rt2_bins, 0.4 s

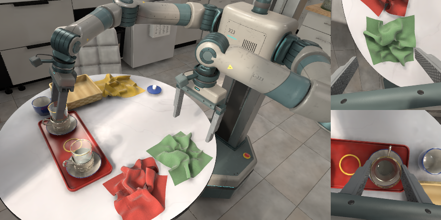R 867 -259 835, 28 -5 -96, -18 -98 0, 63. L 599 149 917, 0 -1 -100, 0 -100 1, 128. Camera 1058 428 1409, -58 -50 -64, -72 69 11

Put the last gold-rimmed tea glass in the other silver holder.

0 128 128 120 128 128 128 132 128 128 128 128 128 128 0
